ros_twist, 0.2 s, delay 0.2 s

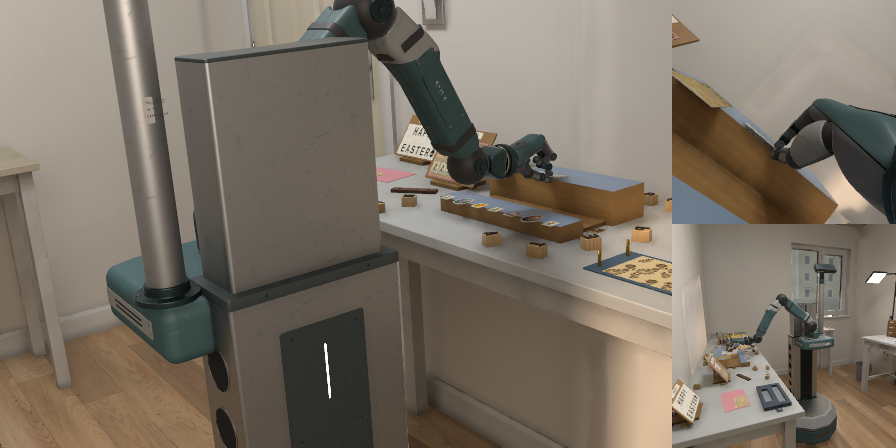R 87 -692 881, 1 -71 -70, 1 -70 71, 0, tips 15 37 124, 17 49 124, 6 45 63. Base. Camera -1048 519 1283, 82 -51 -28, -55 -83 -8

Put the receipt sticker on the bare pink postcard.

twist: {linear: {x: 0.001, y: 0.001, z: 0.014}, angular: {x: 0.00, y: 0.00, z: 0.00}}
gripper: {position: 0.000}
thumb: {thumb_x: -0.001, thumb_y: -0.022, thumb_z: 0.011}
index: {index_x: -0.002, index_y: 0.016, index_z: 0.008}
middle: {middle_x: 0.000, middle_y: 0.000, middle_z: 0.000}
cmd_vel: {linear: {x: 0.000, y: 0.000}, angular: {z: 0.00}}
